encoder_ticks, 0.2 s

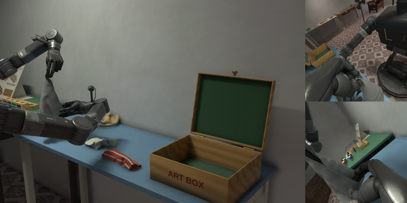R joints 76 18 -59 59 137 -79 2, 511 32 168, -83 52 -21, 53 85 0, 22, tips 15 30 123, 24 67 125, 6 67 125, -10 40 65, -22 39 59. L joints 115 17 -66 55 131 -114 -45, 479 74 348, -25 10 -96, 37 93 0, 0, tips 18 -44 123, 24 -57 126, 6 -50 122, -10 -43 56, -22 -42 51. Torso joints 176. Base. Camera -424 -1361 615, 75 62 -25, 64 -77 -1
2917,2252,1381,2718,3611,1148,2068,22,15,30,123,24,67,125,6,67,125,-10,40,65,-22,39,59,3358,2236,1292,2669,3535,749,1536,0,18,-44,123,24,-57,126,6,-50,122,-10,-43,56,-22,-42,51,176,0,0,2048

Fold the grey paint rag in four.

2917,2252,1381,2718,3611,1148,2068,20,15,30,123,24,66,125,6,66,125,-10,40,65,-21,39,59,3358,2236,1292,2668,3535,748,1535,0,18,-60,116,21,-45,121,5,-47,121,-10,-44,56,-21,-41,51,176,0,0,2048
